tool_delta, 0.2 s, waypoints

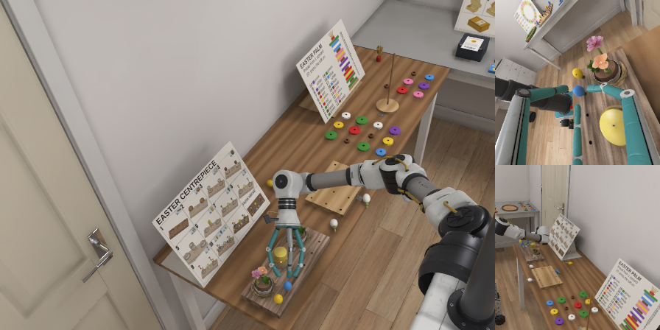R -5 1310 813, -7 58 -81, -16 79 59, 44, tips 0 -28 199, 25 14 199, -25 14 199. Base. Camera 1388, -7 70 71, 100 10 0

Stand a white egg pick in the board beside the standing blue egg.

R500497490500500500501t500500500i500500500m500499500 B500500500
